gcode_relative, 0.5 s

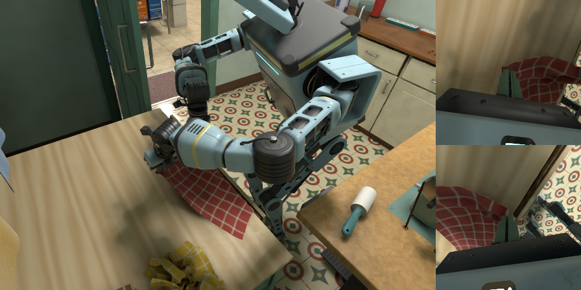R 430 24 255, 2 4 -100, -56 -83 -4, 2. L 590 123 255, 12 -32 -94, -95 -33 -1, 2. Base. Camera 660 801 974, -28 -68 -68, -94 34 4

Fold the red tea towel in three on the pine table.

T1 G91 G1 X-13.6 Y11.4 Z54.2 A6.2 B-4.4 C-15.1 S0.0
T2 G91 G1 X2.2 Y-1.4 Z57.0 A-0.5 B0.0 C4.3 S0.0
